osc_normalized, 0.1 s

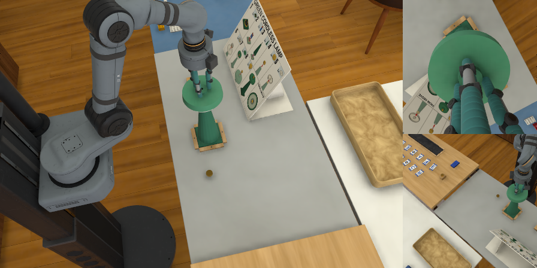R 480 200 309, 0 0 -100, -99 -12 0, 36. Camera 420 -563 1244, 2 53 -85, 98 -19 -10

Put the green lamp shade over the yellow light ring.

[0.000, -0.001, -0.015, 0.000, 0.000, 0.000, 0.59]
